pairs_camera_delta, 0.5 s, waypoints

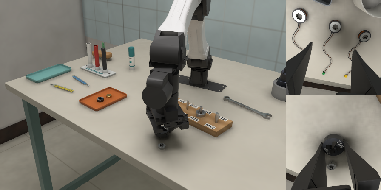R 54 96 865, 3 89 46, 98 -12 16, 37. L 522 120 579, 4 90 44, 83 22 -52, 75. Camera 491, -2 -89 -45

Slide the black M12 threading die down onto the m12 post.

R: position x=+56 y=-59 z=-33 rotation rx=+0.0 ry=-0.5 rz=+0.2 grip=-4 | L: position x=+0 y=+0 z=+0
